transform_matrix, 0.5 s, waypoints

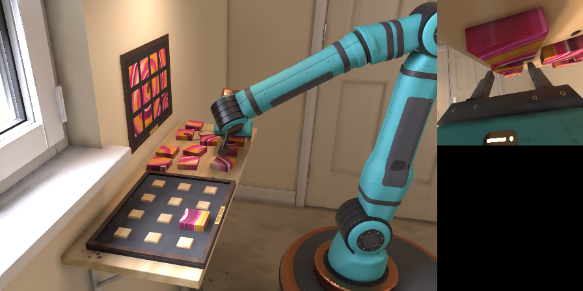R 451 -167 864, -12 -77 -63, 99 -15 0, 72. Camera 495 991 1372, 1 -91 -42, -100 -1 0
matrix: 0.098 0.988 -0.119 0.451 0.624 -0.154 -0.766 -0.167 -0.775 0.001 -0.632 0.864; gripper: 0.072

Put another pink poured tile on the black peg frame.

matrix: 0.099 0.988 -0.119 0.450 0.625 -0.155 -0.765 -0.167 -0.775 0.001 -0.632 0.862; gripper: 0.032
